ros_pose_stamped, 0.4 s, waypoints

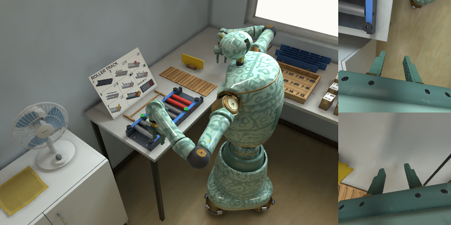R 344 -480 885, -1 0 -100, -89 -45 1, 44. L 360 439 974, 1 0 -100, -97 25 -1, 41. Base. Camera -135 1190 1998, 36 -63 -69, -89 -45 -5
right_pose: {position: {x: 0.3439, y: -0.4804, z: 0.8847}, orientation: {x: 0.852, y: -0.524, z: -0.001, w: 0.003}}
right_gripper: {position: 0.0438}
left_pose: {position: {x: 0.3599, y: 0.4393, z: 0.9736}, orientation: {x: -0.611, y: 0.792, z: -0.004, w: 0.003}}
left_gripper: {position: 0.0413}
base: {forward: 0.0000, left: 0.0000, turn_left: 0.000}

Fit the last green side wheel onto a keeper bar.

right_pose: {position: {x: 0.2894, y: -0.6362, z: 0.8740}, orientation: {x: 0.865, y: -0.502, z: -0.003, w: 0.005}}
left_pose: {position: {x: 0.3602, y: 0.4394, z: 0.9735}, orientation: {x: -0.611, y: 0.792, z: -0.003, w: 0.003}}
